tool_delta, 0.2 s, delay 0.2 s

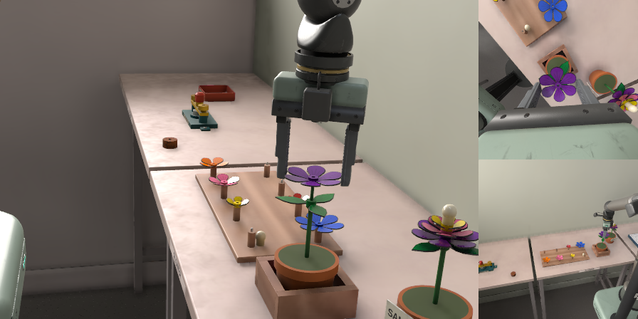R 107 276 780, 0 100 0, 97 0 -22, 70. Camera 1312, 1 32 95, 100 -4 0

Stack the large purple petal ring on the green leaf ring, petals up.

R500500516500500500498
